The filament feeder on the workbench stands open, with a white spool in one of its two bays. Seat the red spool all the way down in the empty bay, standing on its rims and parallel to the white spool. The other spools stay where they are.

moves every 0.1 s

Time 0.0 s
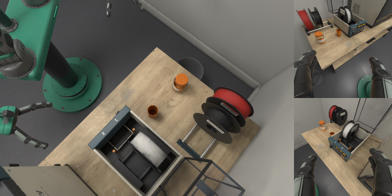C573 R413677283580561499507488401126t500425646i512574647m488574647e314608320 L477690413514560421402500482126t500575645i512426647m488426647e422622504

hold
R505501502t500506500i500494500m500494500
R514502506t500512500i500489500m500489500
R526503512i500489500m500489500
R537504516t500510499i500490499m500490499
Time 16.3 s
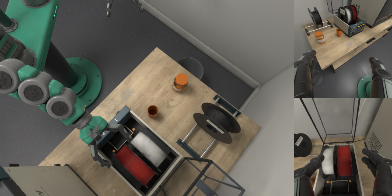C573 R475679262560560447433501426094t500444645i512555647m488555647e377611312 L477690413514560421402500482126t500575645i512426647m488426647e422622504

R487488510
R494494506500500501500
R498499502
hold
hold
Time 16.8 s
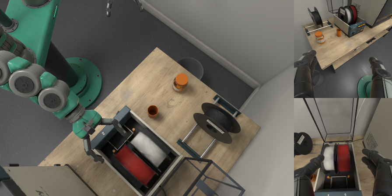C573 R472676265560560447433500426094t500444645i512555647m488556647e373609314 L477690413514560421402500482126t500575645i512426647m488426647e422622504

hold
hold
hold
hold
hold
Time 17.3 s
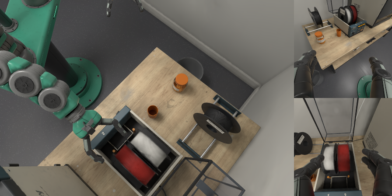C573 R472676265559560447433500426094t500444645i512555647m488556647e373609314 L477690413514560421402500482126t500575645i512426647m488426647e422622504

hold
hold
hold
hold
hold
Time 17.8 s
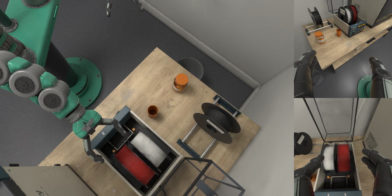C573 R472676265559560447433500426094t500444645i512555647m488556647e373609314 L477690413514560421402500482126t500575645i512426647m488426647e422622504

done
